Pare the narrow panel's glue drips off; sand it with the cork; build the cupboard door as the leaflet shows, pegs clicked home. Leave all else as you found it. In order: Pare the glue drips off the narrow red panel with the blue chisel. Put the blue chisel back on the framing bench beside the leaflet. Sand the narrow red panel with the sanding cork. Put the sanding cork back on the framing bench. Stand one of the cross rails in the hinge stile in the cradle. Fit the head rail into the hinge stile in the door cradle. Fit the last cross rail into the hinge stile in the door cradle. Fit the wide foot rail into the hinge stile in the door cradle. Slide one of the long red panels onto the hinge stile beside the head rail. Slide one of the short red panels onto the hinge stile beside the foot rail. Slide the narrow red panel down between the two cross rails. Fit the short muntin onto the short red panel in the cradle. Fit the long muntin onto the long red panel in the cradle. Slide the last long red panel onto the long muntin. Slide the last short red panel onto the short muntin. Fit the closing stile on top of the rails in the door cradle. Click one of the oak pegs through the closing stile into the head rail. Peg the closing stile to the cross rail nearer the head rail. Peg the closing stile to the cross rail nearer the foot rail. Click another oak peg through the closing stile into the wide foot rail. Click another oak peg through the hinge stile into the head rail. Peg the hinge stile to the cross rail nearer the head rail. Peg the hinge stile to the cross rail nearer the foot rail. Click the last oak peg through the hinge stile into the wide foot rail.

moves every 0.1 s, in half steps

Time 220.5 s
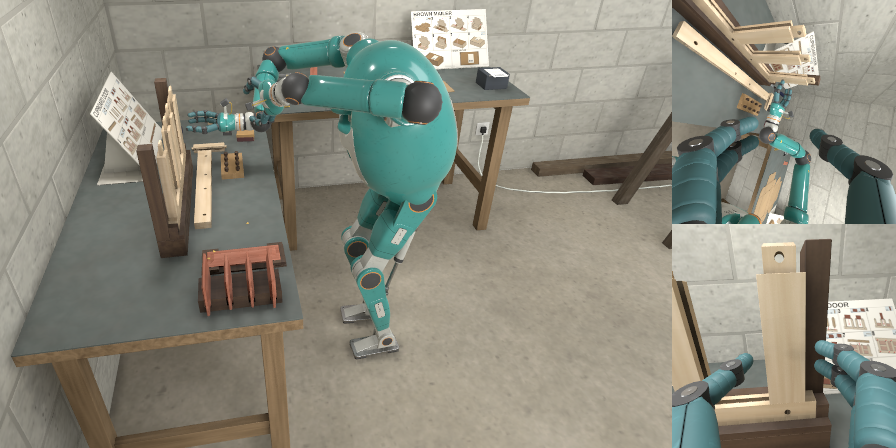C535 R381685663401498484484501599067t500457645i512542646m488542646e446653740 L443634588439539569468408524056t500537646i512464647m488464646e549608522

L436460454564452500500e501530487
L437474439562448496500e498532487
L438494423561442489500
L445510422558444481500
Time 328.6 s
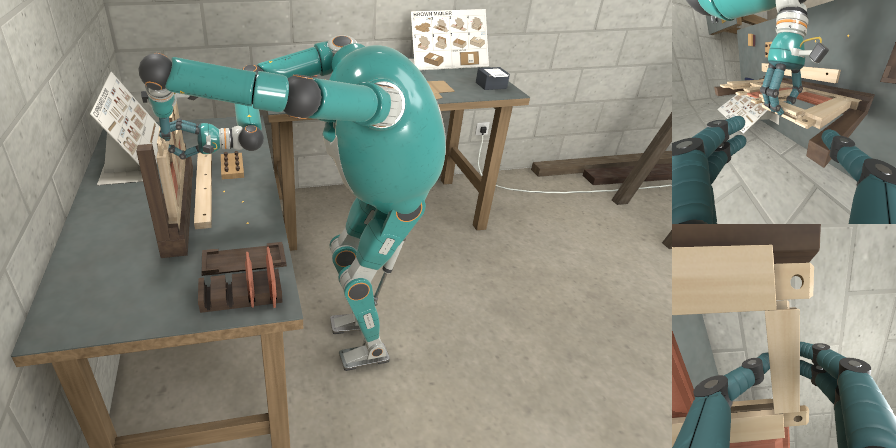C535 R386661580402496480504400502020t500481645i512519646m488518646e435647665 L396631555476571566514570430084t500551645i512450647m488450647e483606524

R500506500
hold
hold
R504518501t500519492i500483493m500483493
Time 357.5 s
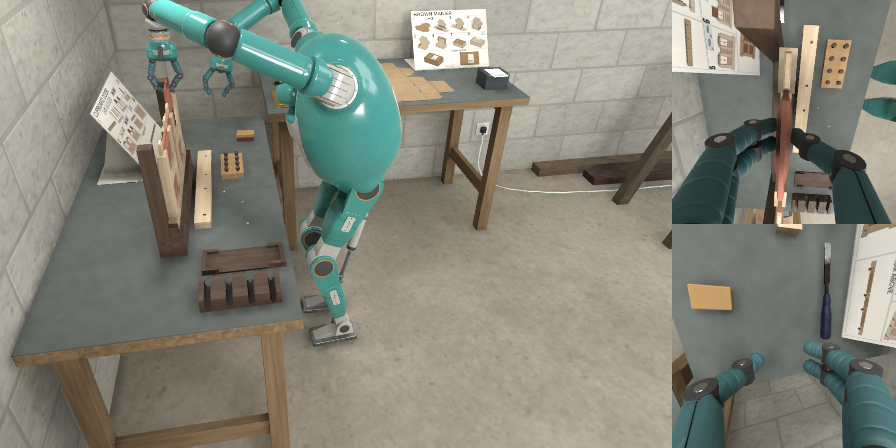C535 R384690753472596494406472480042t500470645i512529647m488529647e453609803 L371645647496600499598504519010t500513645i512487647m488487647e429596599

L500516500
L500536500
L500554500
L500560500
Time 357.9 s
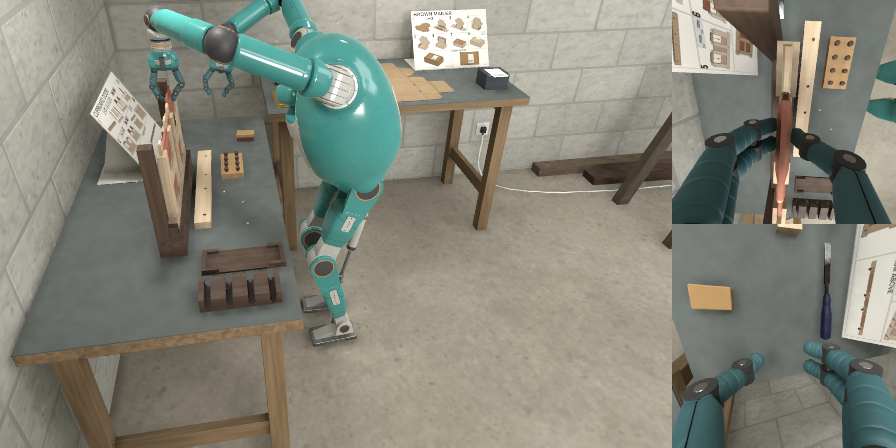C535 R384690752472596494406472480042t500470645i512529647m488529647e453609803 L370655647496600499598504519010t500513645i512487647m488487647e428599597

L500552500e494516492
L499536499
L500524500
L500518500
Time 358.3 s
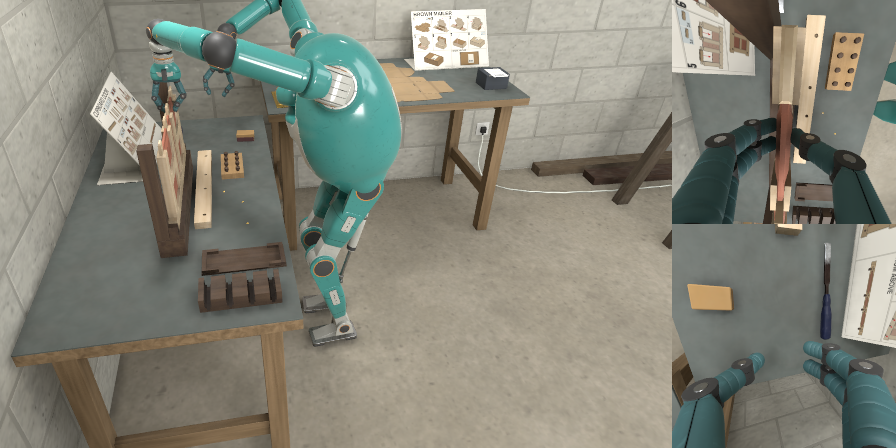C535 R384690752472596494406471480042t500470645i512529647m488529647e453609803 L370662647496600499598504519010t500513645i512487647m488487647e427603596

L501512499
hold
hold
Li500523489m500524488
R500502497t500496500i500504500m500504500 Lt500480491i500518493m500518492
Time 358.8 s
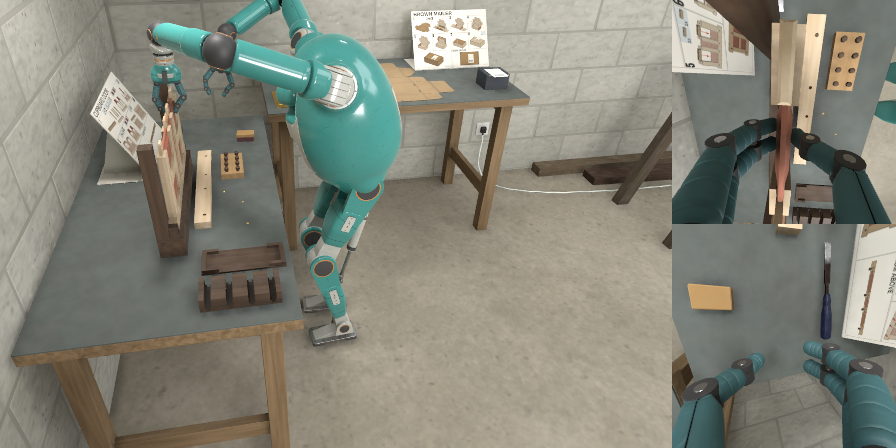C535 R384690752472596494406472480042t500470645i512529647m488529647e453609803 L370663646496600499598504519010t500513645i512487646m488487646e427603595

R497508483500500497500t500487500i500513500m500513500 Lt500493498i500506498m500506498
R495516465501500496500 Lt500501500i500499500m500499500
R492526442503502491500 Lt500502500i500498500m500498500
R489534422503502489500 L499500499t500503500i500497500m500497500
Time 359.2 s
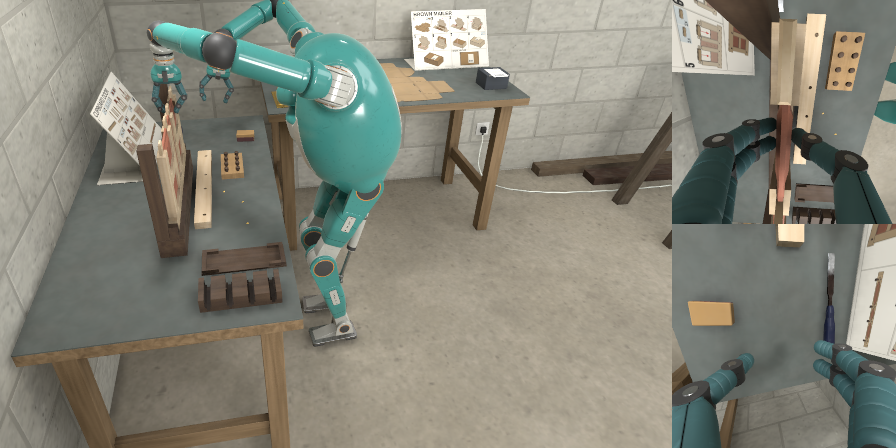C535 R383695743477597495405477480066t500458645i512541647m488541647e445619803 L370663646496600499598504519015t500516646i512484647m488484647e427603595

R487540413503500489500 L499484499t500504500i500496500m500496500
R487540410503500489500 L501462501t500507500i500494500m500493500
R487540410504502487500e413580441 L509446503t500505500m500495500
R487542407504502487500 L521440504
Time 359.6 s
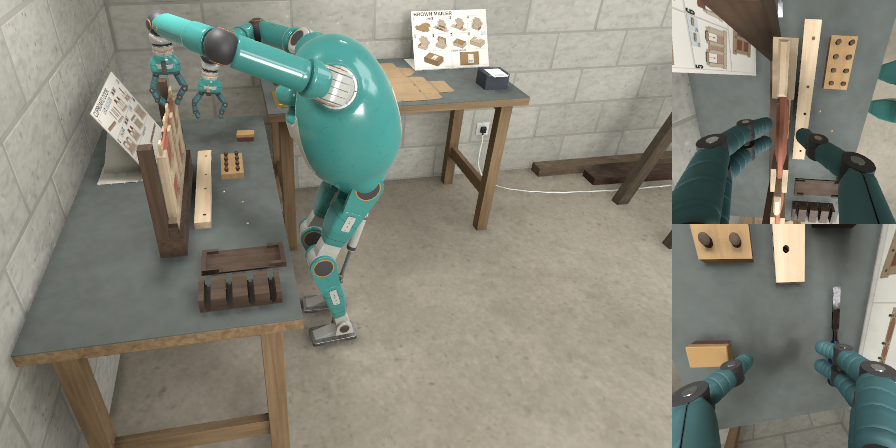C535 R380704723487599497403487481067t500457645i512542646m488542647e425641793 L372654647496600499598504519026t500522646i512479647m488479647e428600596

R489542408503500489500 L552450509t500501500
R490542410503500489500 L581466511e535456467
R490540412503500489500 L587478487500500503500e542462446
R490536421504502490500 L577494458499500504500e545478427
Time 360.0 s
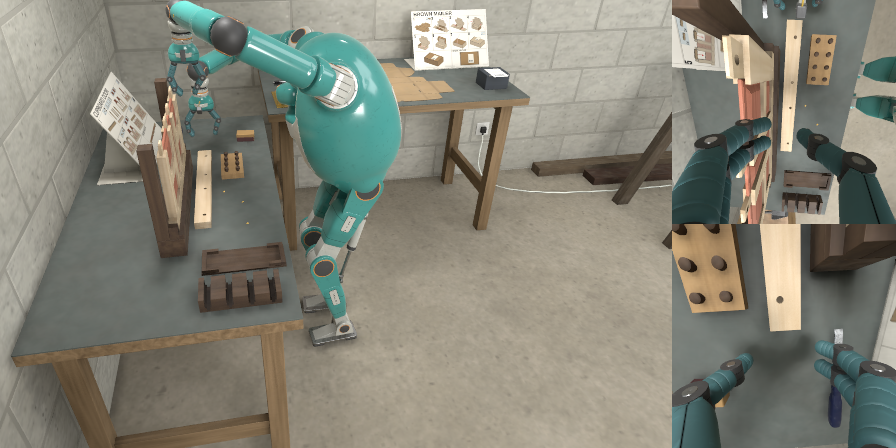C535 R378713703497600499402497481067t500457645i512542646m488542647e410653775 L388647646494600498598506519028t500523646i512478647m488478647e435592588

R493530438503502491500 L558512428499500504500e547494417
R494518458500500494500 L541520412500500506500
R497508480 L535524406500500506500
L535524406497500506500
